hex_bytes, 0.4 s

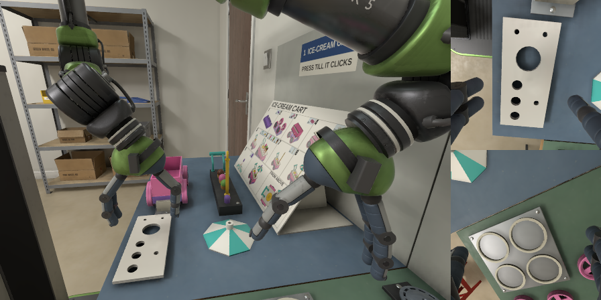R 117 194 222, -17 98 2, 97 18 -17, 126, tips 0 -75 146, 12 74 147, -12 74 147. L -156 237 357, -1 100 0, 99 1 16, 94, tips 0 56 145, 12 -55 146, -12 -55 146. Base. Camera 313, 0 29 96, 100 -1 0

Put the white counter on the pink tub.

8008008008008008000008008008008008008008008008008007FA82D80080080041A800800800800800800800800800800800800
